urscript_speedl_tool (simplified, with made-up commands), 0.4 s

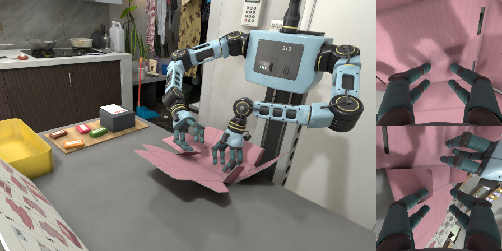R 51 426 806, 40 51 -76, 68 -72 -13, 40, tips 19 -28 131, 19 28 131, -19 28 131, -19 -28 131. L 169 492 784, -20 97 -15, 56 -1 -83, 34, tips 18 27 130, 19 -22 129, -19 -26 131, -19 26 131. Base. Camera 1334, 3 40 91, 100 -8 0

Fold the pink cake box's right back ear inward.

right: speedl(in_tool([-0.001, -0.028, -0.148, 0.11, 0.17, 0.21]), a=5)
right: rq_move(203)
right: set_thumb([0.000, 0.019, -0.002])
right: set_index([0.000, -0.014, 0.000])
right: set_middle([0.000, -0.012, 0.000])
right: set_ring([0.000, 0.012, 0.000])
left: speedl(in_tool([0.000, 0.000, 0.000, 0.00, 0.00, 0.00]), a=5)
left: rq_move(167)
left: set_thumb([0.000, 0.000, 0.000])
left: set_index([0.000, -0.003, 0.002])
left: set_middle([0.000, 0.000, 0.000])
left: set_ring([0.000, 0.000, 0.000])
set_base([0.000, 0.000, 0.000])
